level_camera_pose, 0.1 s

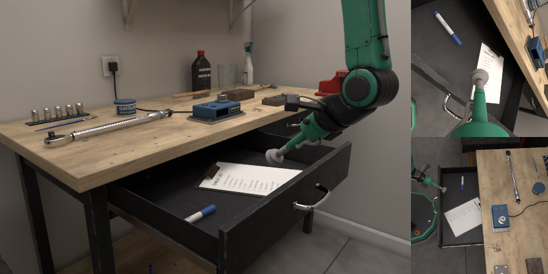R 156 257 667, -41 68 61, -2 -67 74, 40. Camera 412, 0 29 96, 100 1 0
R539564417459568561498433574040

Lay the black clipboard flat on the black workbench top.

R538564423469578554491441580040
